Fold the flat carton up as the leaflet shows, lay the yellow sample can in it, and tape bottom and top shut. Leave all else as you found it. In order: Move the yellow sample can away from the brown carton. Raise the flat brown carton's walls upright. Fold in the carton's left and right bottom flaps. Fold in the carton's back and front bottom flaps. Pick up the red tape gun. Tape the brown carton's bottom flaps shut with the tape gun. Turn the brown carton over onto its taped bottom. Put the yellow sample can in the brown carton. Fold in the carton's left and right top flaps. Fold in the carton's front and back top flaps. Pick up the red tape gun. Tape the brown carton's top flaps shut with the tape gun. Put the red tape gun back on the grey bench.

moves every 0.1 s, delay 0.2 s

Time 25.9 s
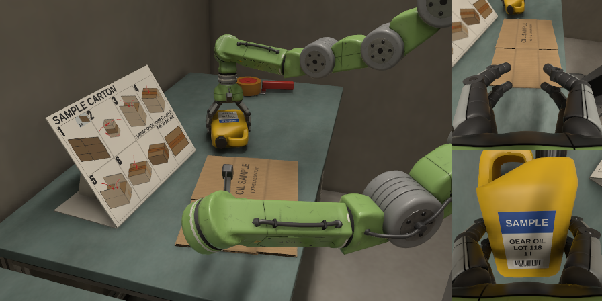C528 R497654572501599489400500493109t519439647i518564647m482564647r482439647e561586536 L498632425512554583599500486053t518534646i518466647m482466647r482534647e566605390

R502481499
R502465499
R502456502501502501500
R507456503500503501500
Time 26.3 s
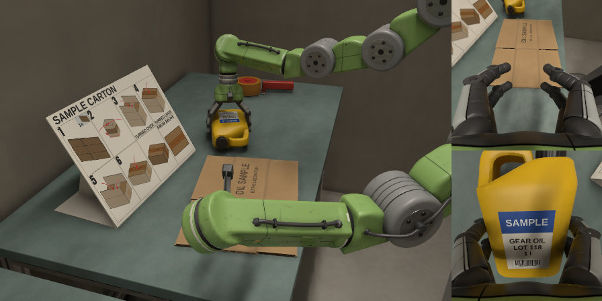C528 R498652572502599489400501493109t519438647i518564647m482564647r482439647e562586536 L498632425512554583599500486053t518534646i518466647m482466647r482534647e566605390

R513461507500506500500
R519468511500509500500
R527477515500513500500e515500506
R532482519500516500500
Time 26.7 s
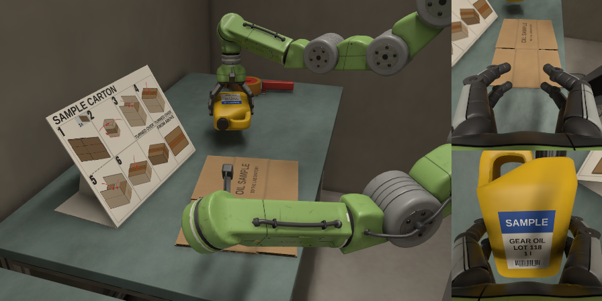C528 R500636573500599490400500497109t519438647i518564647m482564647r482439647e564582536 L498632425512554583599500486053t518534646i518466647m482466647r482534647e566605390

R540488524500519500500
R546492527500522500500
R551496530500525500500
R553499531500527500500
